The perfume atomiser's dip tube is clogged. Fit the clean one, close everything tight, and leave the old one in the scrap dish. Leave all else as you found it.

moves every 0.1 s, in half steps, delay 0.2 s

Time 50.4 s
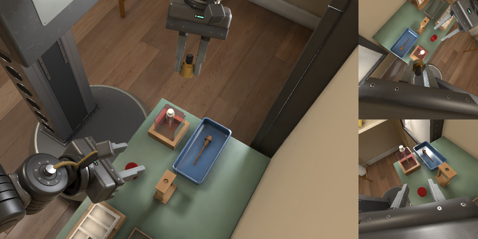C562 R484672317559567546561500421051e390613255 L509642354488590457401491508027e555565428

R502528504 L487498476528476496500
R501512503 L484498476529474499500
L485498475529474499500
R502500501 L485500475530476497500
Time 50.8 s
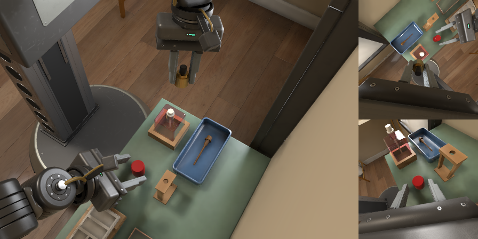C562 R485681317559567545560500420051e392617255 L507642348496597475401493489027e543558412

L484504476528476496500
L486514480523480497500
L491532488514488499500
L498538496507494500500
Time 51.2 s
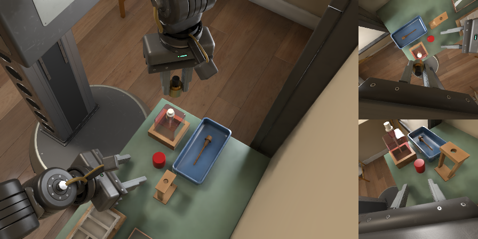C562 R485681317559567545560500420051e392617255 L503643343500600495405498470027e530558398

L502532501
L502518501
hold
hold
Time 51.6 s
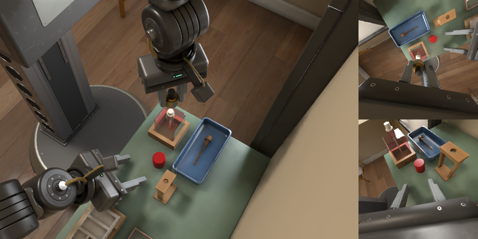C562 R485681317559567545560500420051e392617255 L503650342500600500406500466027e529562395

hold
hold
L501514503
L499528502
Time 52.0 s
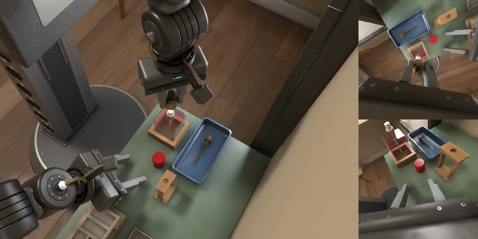C562 R485681317559567545560500420051e392617255 L503650342500600500406500466027e529562395

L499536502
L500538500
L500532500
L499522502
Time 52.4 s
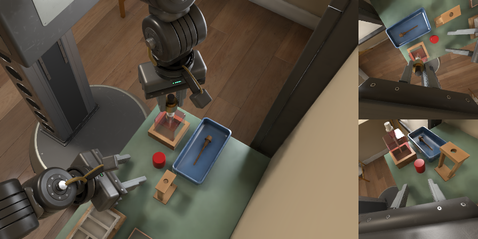C562 R485681317559567545560500420051e392617255 L503656342500600500406500466027e531566393

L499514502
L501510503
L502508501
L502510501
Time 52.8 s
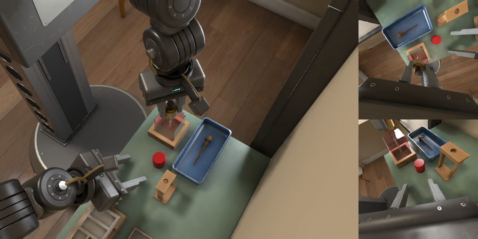C562 R485681317559567545560500420051e392617255 L503660342500600500406500466027e531569392

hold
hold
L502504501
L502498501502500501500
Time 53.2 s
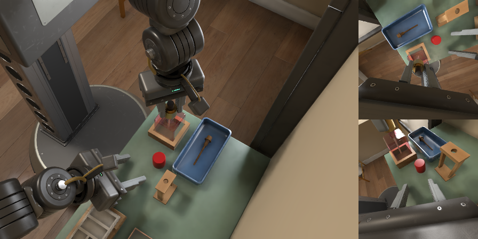C562 R485681318559567545560500420051e392617255 L503660342501600500406500466027e531569392

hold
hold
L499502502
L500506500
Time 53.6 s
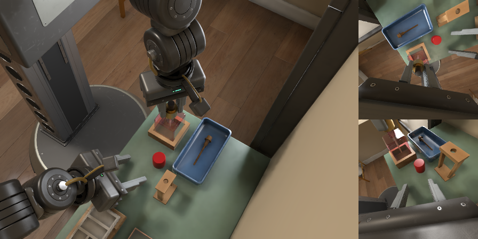C562 R485681317559567545560500420051e392617255 L503660342500600501406500466027e531569392

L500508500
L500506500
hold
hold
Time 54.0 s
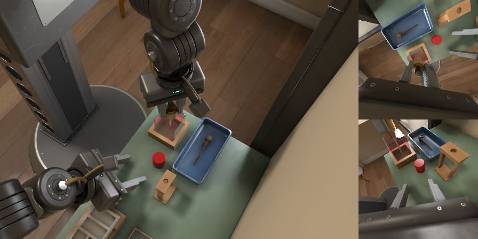C562 R485681317559567545560500420051e392617255 L503661342500600501406500466027e531569392

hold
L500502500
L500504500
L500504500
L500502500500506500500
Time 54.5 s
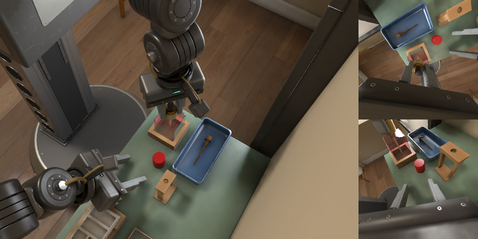C562 R485681317559567545560500420051e392617255 L503662342500600501406500466027e531570392

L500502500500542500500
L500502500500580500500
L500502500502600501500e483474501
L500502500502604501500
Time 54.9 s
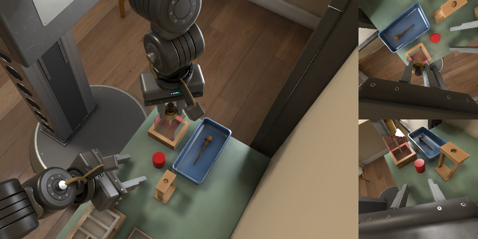C562 R485681318559567545560500420051e392617255 L503662342500600500400500494027e531569392

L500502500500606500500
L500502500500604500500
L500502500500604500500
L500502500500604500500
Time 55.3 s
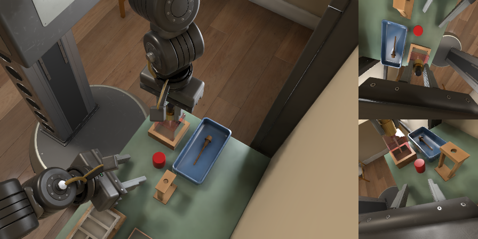C562 R485681318559567545560500420051e392617255 L503662342500600500423500564027e527563392

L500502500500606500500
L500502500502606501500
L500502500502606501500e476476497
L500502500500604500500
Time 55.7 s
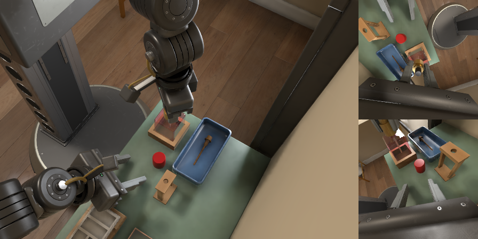C562 R485681318559567545560500420051e392617255 L503662342500600500487500599027e524559392

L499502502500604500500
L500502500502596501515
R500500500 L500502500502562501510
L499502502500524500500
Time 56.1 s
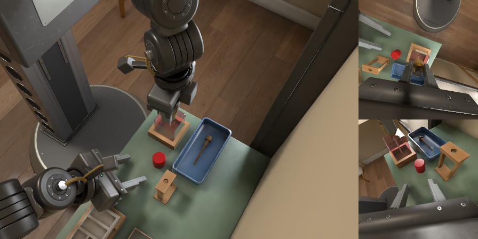C562 R485681317559567545560500420051e392617255 L503662342500600500550500586027e520556392

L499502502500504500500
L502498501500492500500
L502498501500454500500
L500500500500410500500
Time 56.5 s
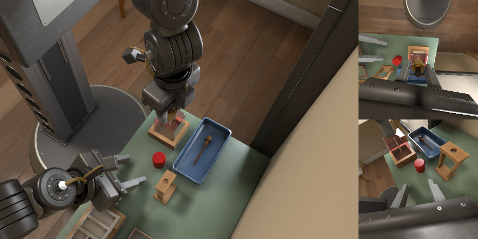C562 R485681317559567545560500420051e392617255 L503662342500600500565500576037e519554392

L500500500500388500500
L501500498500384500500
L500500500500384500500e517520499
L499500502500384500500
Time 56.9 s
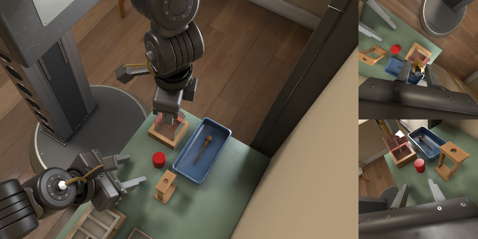C562 R485681317559567545560500420051e392617255 L503662342500600500499500600037e523559392

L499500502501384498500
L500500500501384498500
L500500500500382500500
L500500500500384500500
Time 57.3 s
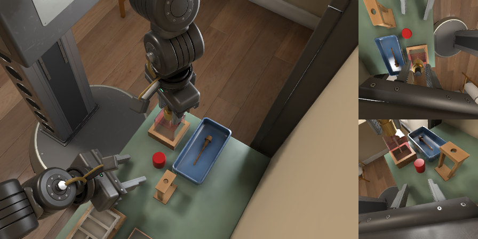C562 R485681317559567545560500420051e392617255 L503662342500600501425500566037e527563392

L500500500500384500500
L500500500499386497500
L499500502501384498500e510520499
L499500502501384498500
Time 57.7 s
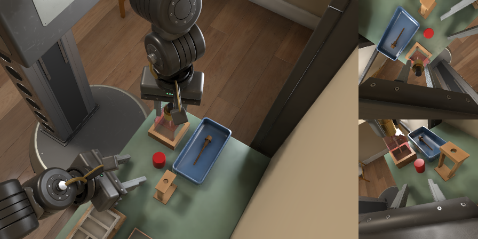C562 R485681317559567545560500420051e392617255 L503662342500600501400500499037e530568392

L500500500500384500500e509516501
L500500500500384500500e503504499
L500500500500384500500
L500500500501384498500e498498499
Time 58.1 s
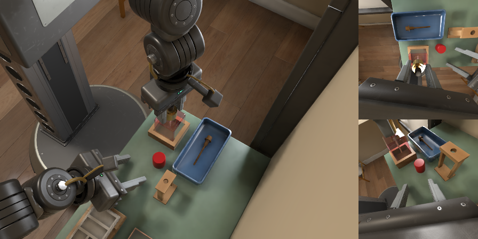C562 R485681317559567545560500420051e392617255 L503662342499600501442500418037e532572392

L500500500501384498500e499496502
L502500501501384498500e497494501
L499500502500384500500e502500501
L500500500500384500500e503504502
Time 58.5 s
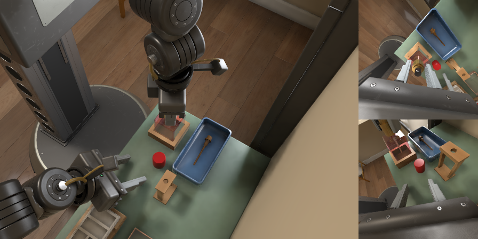C562 R485681317559567545560500420051e392617255 L503662342500600501522501402037e532572392

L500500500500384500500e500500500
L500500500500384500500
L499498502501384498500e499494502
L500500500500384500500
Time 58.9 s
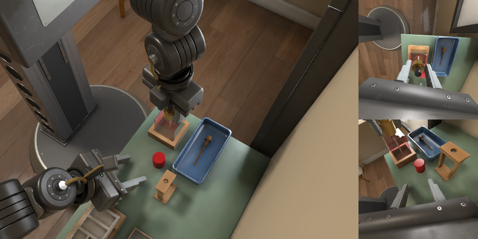C562 R485681317559567545560500420051e392617255 L503662342500600500587501450037e533573392

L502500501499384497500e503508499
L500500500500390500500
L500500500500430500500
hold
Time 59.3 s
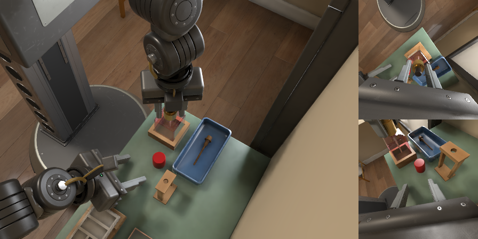C562 R485681317559567545560500420051e392617255 L503662342500600500598499521037e533574392

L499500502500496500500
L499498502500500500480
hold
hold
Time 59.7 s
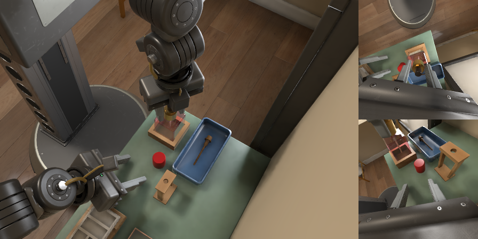C562 R485681317559567545560500420051e392617255 L503662342500600500591500541037e534576391

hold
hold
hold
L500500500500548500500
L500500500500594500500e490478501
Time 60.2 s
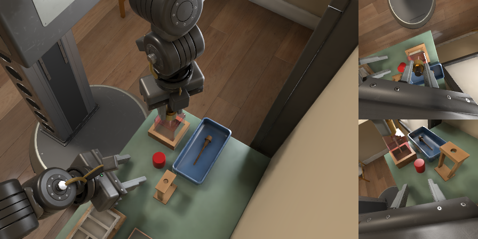C562 R485681317559567545560500420051e392617255 L503662342500600500591500541027e534575391

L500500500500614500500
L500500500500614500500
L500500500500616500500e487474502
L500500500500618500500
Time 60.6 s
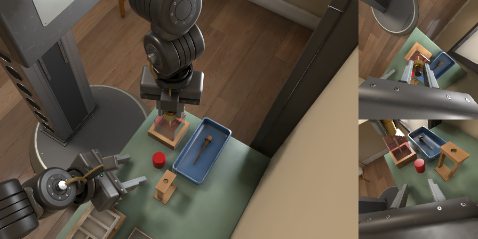C562 R485681317559567545560500420051e392617255 L503662342500600500595500470027e532571392

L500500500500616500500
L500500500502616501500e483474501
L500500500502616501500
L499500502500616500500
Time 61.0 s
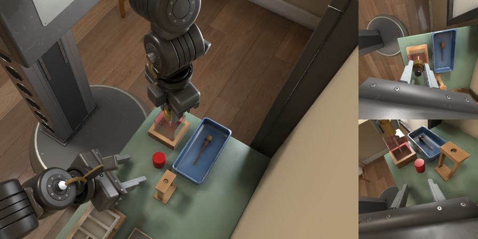C562 R485681317559567545560500420051e392617255 L503662342500600500541500409027e529566392

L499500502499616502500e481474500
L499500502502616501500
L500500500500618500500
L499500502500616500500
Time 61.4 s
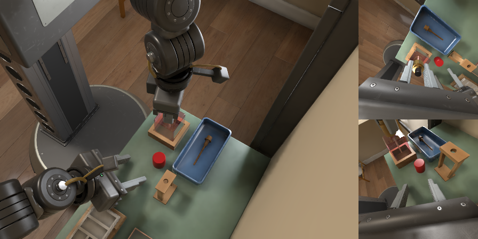C562 R485681317559567545560500420051e392617255 L503662342500600501460500408027e525560392

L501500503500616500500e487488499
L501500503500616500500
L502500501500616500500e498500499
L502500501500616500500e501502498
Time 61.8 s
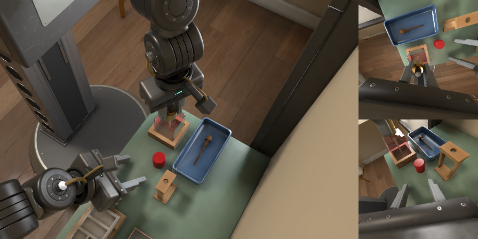C562 R485681317559567545560500420051e392617255 L503663342500600500405500468027e522557392

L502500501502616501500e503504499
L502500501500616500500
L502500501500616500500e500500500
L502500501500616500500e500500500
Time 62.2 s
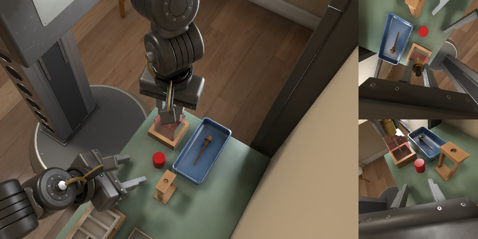C562 R485681317559567545560500420051e392617255 L503663342500600501408500540027e522558392

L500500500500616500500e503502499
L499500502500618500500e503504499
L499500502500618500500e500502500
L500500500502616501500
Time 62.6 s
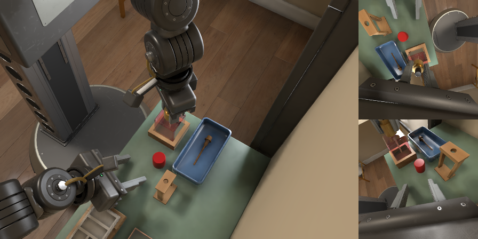C562 R485681317559567545560500420051e392617255 L503663342500600500478500598027e522558392

L502500501502616501500
L502500501500608500515
L500500500500572500509
hold
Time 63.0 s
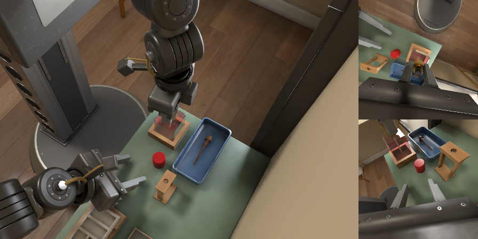C562 R485681317559567545560500420051e392617255 L503663342500600500556500583027e519555392

hold
L500500500500492500500
L499500502500454500500
L499500502500410500500
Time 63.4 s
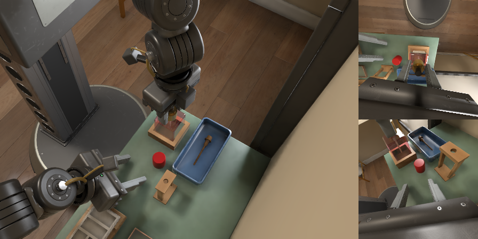C562 R485681317559567545560500420051e392617255 L503663342500600500564500576036e518555392

L502500501500388500500
L503500499500384500500
L500500500501384498500
L499500502501384498500
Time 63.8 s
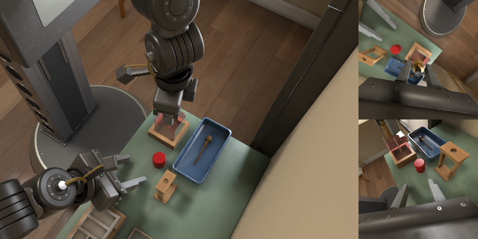C562 R485681317559567545560500420051e392617255 L503663342500600500509500600036e522557392

L499500502500384500500e519520500
L502500501500384500500
L502500501500384500500
L500502500501384498500
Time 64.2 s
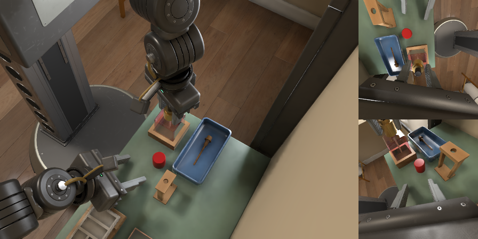C562 R485681317559567545560500420051e392617255 L503663342500600501432499573036e526562392

L500500500501384498500
L500500500499384497500
L500500500498384499500
L500500500500384500500e510522499
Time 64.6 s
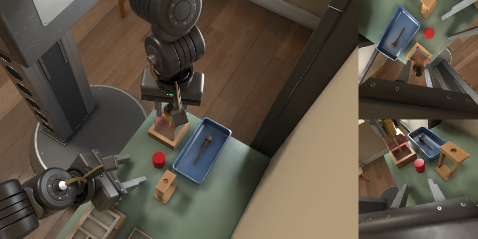C562 R485681317559567545560500420051e392617255 L503663342500600501400500498036e530568391

L500500500500384500500
L500500500500384500500e501504498
L500500500500384500500
L500500500501384498500e498498499
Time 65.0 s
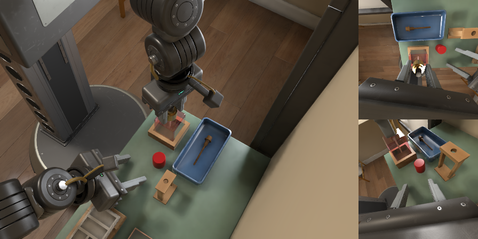C562 R485681317559567545560500420051e392617255 L503663342500600500442500419036e533573392

L499500502500384500500e497500498
L500500500500384500500e498500499
L500500500500384500500e501496503
L500500500500384500500
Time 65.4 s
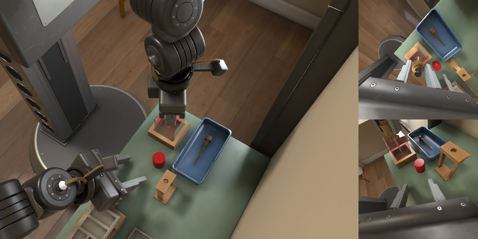C562 R485681317559567545560500420051e392617255 L503663342500600500522500402036e533573392

L500500500500384500500e498498499
L500500500500384500500
L502500501501382498500e497494501
L500500500500384500500e497496501
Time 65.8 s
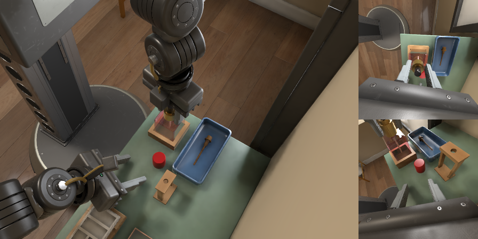C562 R485681317559567545560500420051e392617255 L503663342500600500581500442036e533573392

L500500500500384500500
L499500502500392500500
L502500501500430500500
hold
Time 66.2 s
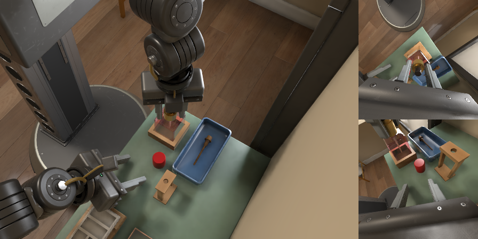C562 R485681317559567545560500420051e392617255 L503663342500600500598500521036e533574391

L500500500500496500500
L499500502500500500480
hold
hold
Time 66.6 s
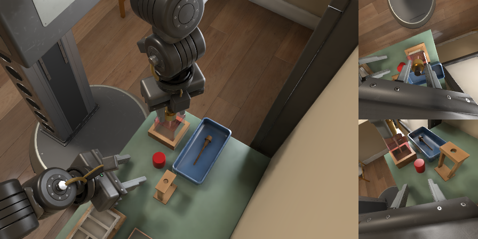C562 R485681317559567545560500420051e392617255 L503663342500600500591500541036e534576391

hold
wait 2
L502500501500546500500e493484500
L502500501500592500500
L502500501500616500500
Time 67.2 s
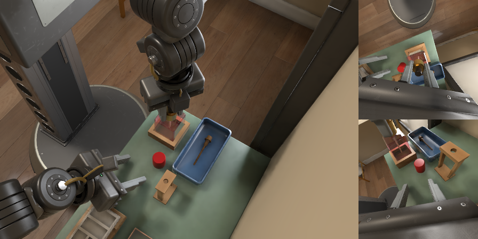C562 R485681317559567545560500420051e392617255 L503663342500600500592500538027e534575392

L502500501500616500500
L502500501501616498500e482470499
L502500501501616498500
L502500501500616500500
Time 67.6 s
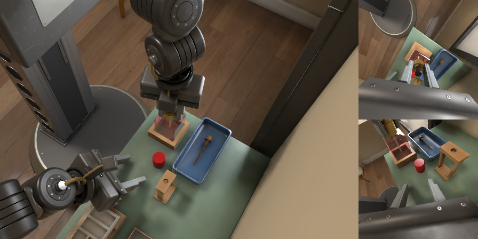C562 R485681317559567545560500420051e392617255 L503663342499600500592501460027e531570392

L502500501498618499500e483472501
L502500501498618499500
L502500501498616499500
L503500499500616500500e477472500
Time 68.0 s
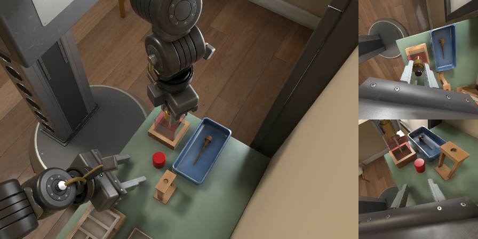C562 R485681317559567545560500420051e392617255 L503663342500600500531500405027e528565392

L503500499501616498500
L503500499498616499500
L502500501498616499500
L502500501500616500500e491490499
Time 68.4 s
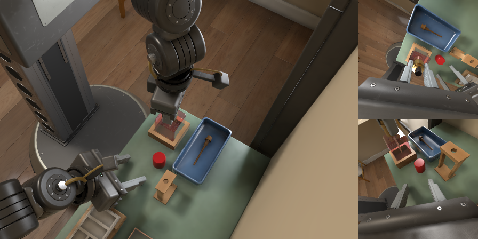C562 R485681318559567545560500420051e392617255 L503663342500600501451500413027e524560392

L500500500500616500500
L500500500500616500500e498500499
L500500500501616498500
L502500501500616500500e499502497
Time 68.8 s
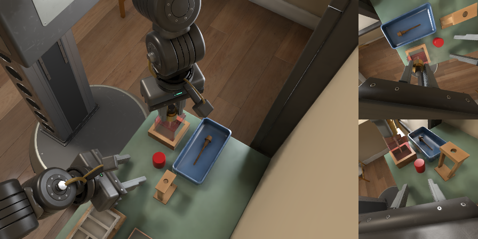C562 R485681317559567545560500420051e392617255 L503663342499600500405499468027e522558392

L502500501500616500500e507506500
L502500501500616500500e503504499
L502500501500616500500e498500499
L500500500500616500500e496498500
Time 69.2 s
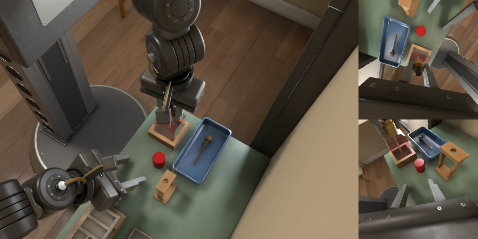C562 R485681317559567545560500420051e392617255 L503663342500600500419499558027e522558392

L500500500498616499500e501504498
L500500500498616499500
L500500500500616500500e496496500
L500500500500618500500e496498500
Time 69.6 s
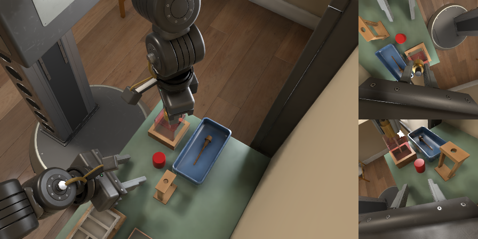C562 R485681317559567545560500420051e392617255 L503663342500600500488500599027e522558392

L500498500500610500515
L500498500500570500509
hold
L500500500500504500500
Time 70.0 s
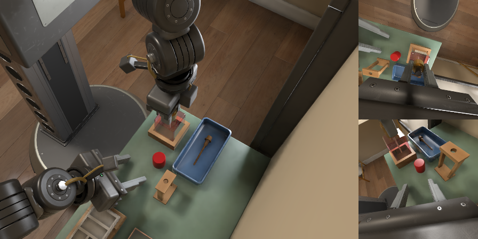C562 R485681317559567545560500420051e392617255 L503663342500600500562500579036e520557392

L502500501500492500500
L502500501500454500500
L499500502500410500500
L500500500500388500500
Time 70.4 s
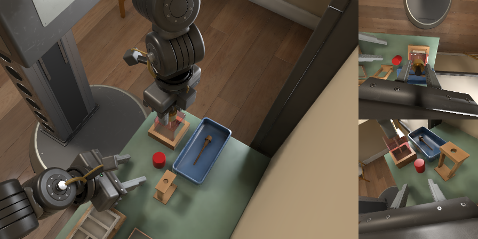C562 R485681317559567545560500420051e392617255 L503663342500600500564500577036e520557392

L500500500500384500500
L500500500500384500500
L499500502500384500500
L499500502500384500500
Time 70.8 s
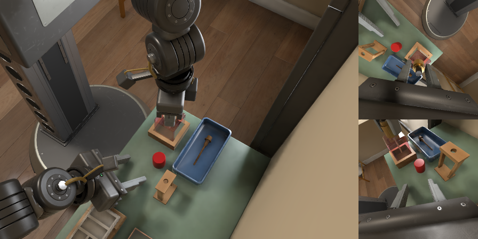C562 R485681317559567545560500420051e392617255 L503663342500600500488500599036e526562392

L499500502500384500500
L500500500500384500500
L500500500500384500500e511520497
L500502500500384500500
